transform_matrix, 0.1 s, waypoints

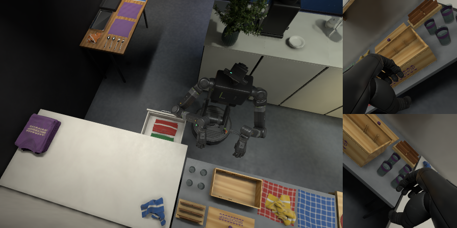R 485 -133 1023, 9 1 -100, 98 18 9, 41, tips 15 19 124, 21 75 125, 4 75 125, -13 75 122, -27 77 109. L 485 131 1023, 9 0 -100, -100 0 -9, 41, tips 15 -19 124, 21 -75 126, 4 -75 126, -13 -75 122, -28 -78 110. Base. Camera 836 -246 2453, -35 -13 -93, -25 97 -4
right matrix: -0.176 0.980 0.092 0.485 0.984 0.175 0.015 -0.133 -0.002 0.093 -0.996 1.023; gripper: 0.041; thumb: 0.015 0.019 0.124; index: 0.021 0.075 0.125; middle: 0.004 0.075 0.125; ring: -0.013 0.075 0.122; little: -0.027 0.077 0.109
left matrix: -0.001 -0.996 0.086 0.485 -1.000 0.001 -0.001 0.131 0.001 -0.086 -0.996 1.023; gripper: 0.041; thumb: 0.015 -0.019 0.124; index: 0.021 -0.075 0.126; middle: 0.004 -0.075 0.126; ring: -0.013 -0.075 0.122; little: -0.028 -0.078 0.110
base: 0.000 0.000 0.000

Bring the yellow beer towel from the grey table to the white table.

right matrix: -0.176 0.980 0.093 0.485 0.984 0.175 0.009 -0.132 -0.008 0.093 -0.996 1.023; thumb: 0.015 0.018 0.124
left matrix: 0.000 -0.997 0.078 0.485 -1.000 0.000 0.000 0.132 0.000 -0.078 -0.997 1.022; thumb: 0.015 -0.018 0.124; middle: 0.004 -0.074 0.126
base: 0.005 0.015 0.000
